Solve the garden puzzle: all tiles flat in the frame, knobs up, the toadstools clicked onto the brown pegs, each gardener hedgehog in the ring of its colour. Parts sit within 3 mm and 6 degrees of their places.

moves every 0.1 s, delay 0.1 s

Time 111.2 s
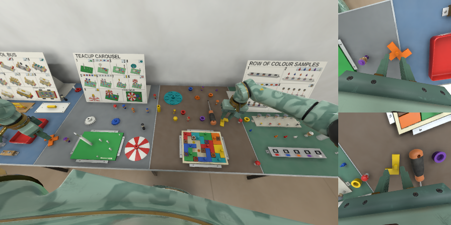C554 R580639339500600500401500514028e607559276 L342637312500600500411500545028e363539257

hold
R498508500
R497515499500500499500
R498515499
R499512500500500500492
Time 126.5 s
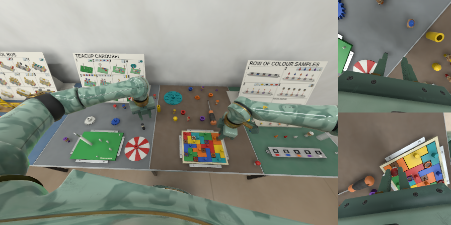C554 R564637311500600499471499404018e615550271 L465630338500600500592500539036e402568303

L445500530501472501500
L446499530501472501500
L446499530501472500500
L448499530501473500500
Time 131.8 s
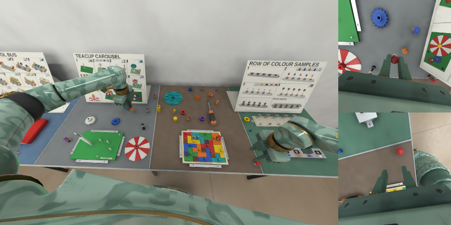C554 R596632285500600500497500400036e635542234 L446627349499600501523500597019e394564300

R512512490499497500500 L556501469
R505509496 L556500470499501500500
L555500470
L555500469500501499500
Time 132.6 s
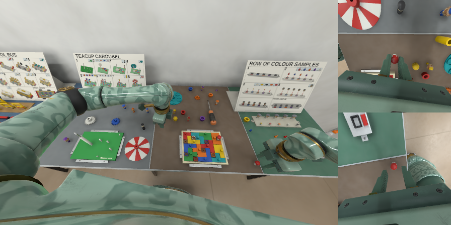C554 R602637280500600500503500400036e636543228 L495628322499600500525500597019e423569311

L551501471
L543506475500501499500
L533512481
L519517489
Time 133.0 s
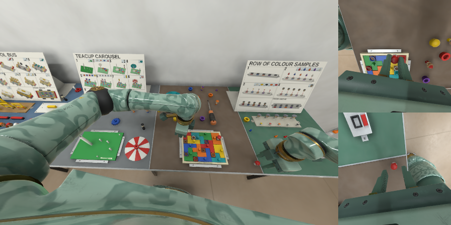C554 R602637280500600500503500400036e636543228 L518630309499600500526500596019e447572311

L507518495
L500512499501501500500
hold
L500500500500500500500
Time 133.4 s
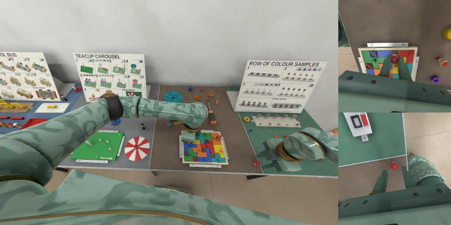C554 R602637280500600500503500400036e636543228 L522636307500600500527500596019e450575309

hold
hold
L500502500
L500504501
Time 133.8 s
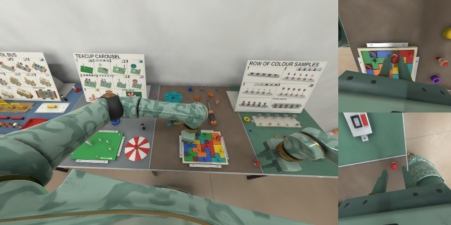C554 R602637280500600500503500400036e636543228 L522636307500600500527500596019e450575309

L500505501
L500505500
L500505499
L500506499
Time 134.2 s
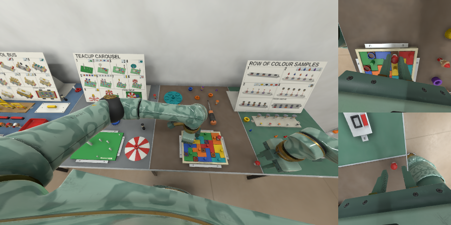C554 R602637280500600500503500400036e636543228 L522638307499600500527500596019e450576309

L500507499
L500508499
L500508499
hold
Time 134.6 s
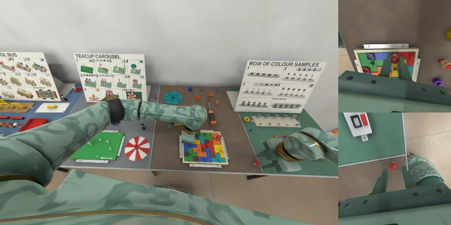C553 R602637280500600500503500400036e636543229 L522640307499600501527500596019e450577308

hold
L500501499
L500499499
hold
hold
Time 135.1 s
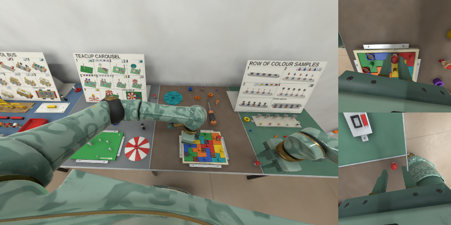C554 R602637280500600500503500400036e636543228 L522640307499600500527500596019e450578308

hold
R500501500 L500499500
R501509500500500499500
R501517501
R501518501
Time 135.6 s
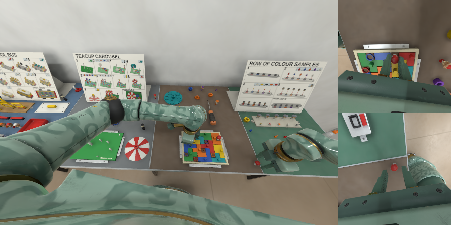C554 R602640280500600500503500400036e636544229 L522640307500600500527500596019e450578308

R500513500501500500492
R500507500
hold
hold
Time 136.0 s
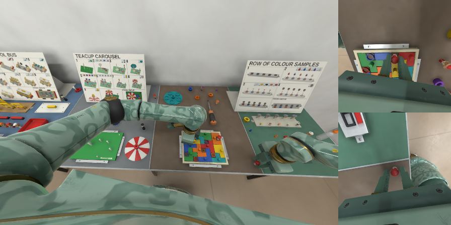C554 R602645280500600500503500400028e635546232 L522640307500600500527500596019e450578308

R500499499500500500472 L500499500500500500510
L500499500500500500508
hold
hold
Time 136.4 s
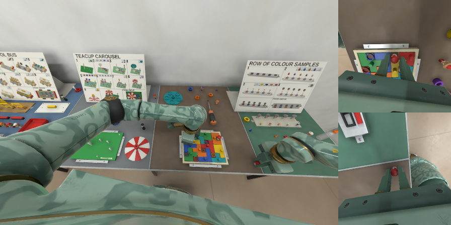C554 R602644280500600500503500400018e635546232 L522640307500600500527500596027e450578308

R500498500 L499498499
R499488500 L496488500
R497477500 L490478502500499499514
R489468502 L473476505500497499500
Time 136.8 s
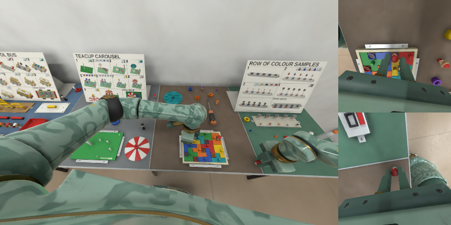C554 R602639280500600501503501400018e635544230 L520635308500600500526500596040e447575310

R477465505 L455481509500496500500e455490507
R461474509499501499500 L443487512500494500500e445492502
R449488512 L438492513499493501500e440491497
R444496514500501500500 L436495513499493501500e439491491
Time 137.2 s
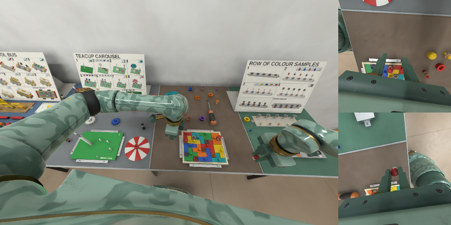C553 R587629284501600500502500400018e634542239 L498628312501600500518499598041e425570311

R444499514 L437495513500493501500e440490485
R444500513500501500500 L437495512500493501500
R443500513 L436496512499493501500
R445501513501501501500 L436497512499493500500
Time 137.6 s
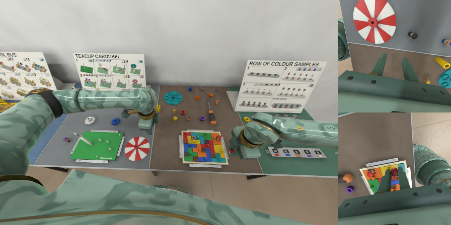C553 R565629289502600500500500400018e626545257 L474626317501600501509499600041e405567306

R450503513501501501500 L437496512500494500500
R459508510 L438495512500494501500
R469513508500501500500 L438495512499493501500
R483517505 L438495512499493500500
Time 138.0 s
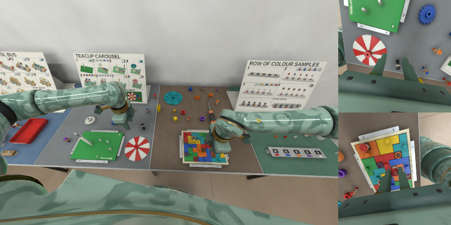C554 R545631294501600500499500400018e612550275 L446625323501600500500500600041e384560292

R494517502 L438495511500493500500
R500510499 L438496509500493501500
R501503499 L438497506500493501500
R500500500 L437500500500493500500
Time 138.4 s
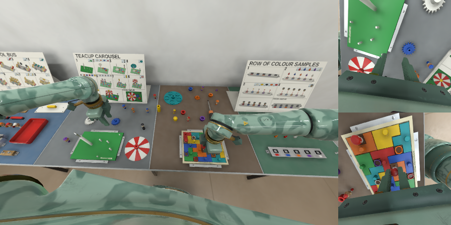C554 R542637295501600500498500400018e607555278 L415623328500600500488500599041e370549275

L437502493500493500500
L439505486500493500500
L441507480501493500500
L444509474500494501500
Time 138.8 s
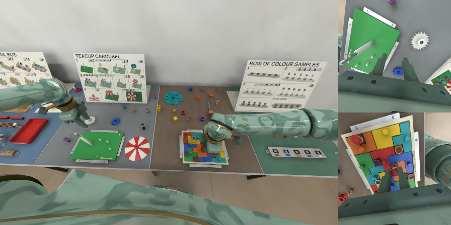C554 R542637295501600500498500400018e607555278 L392625324501600500479500598041e365543265

L448510472500494501500
L455510475500494500500
L463511479500495500500
L474511485
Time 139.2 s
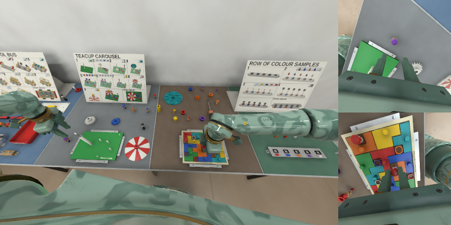C553 R542637295501600500498500400018e607555278 L370630313501600500470500595041e362535254

L483511490500498501500
L492507495
L498502498500500500500
hold
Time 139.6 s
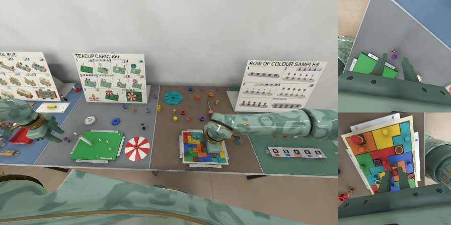C554 R542637295501600500498500400018e607555278 L364634310500600500468500595041e362534253

hold
hold
R500502500
R500505500
R500506500
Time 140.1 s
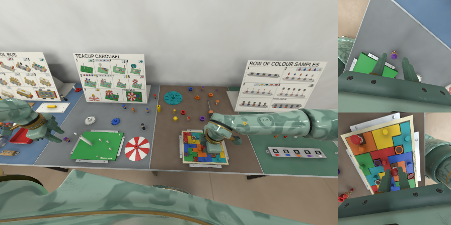C554 R542638295501600500498500400018e607555278 L364634310500600500468500595041e362534253

R500505500
R500505500
R500505500
R500506500
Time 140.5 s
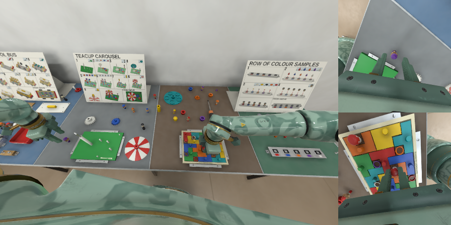C553 R542640295501600500498500400018e606557278 L364634310500600500468500595041e362534253

R500508500
R500509500
hold
hold
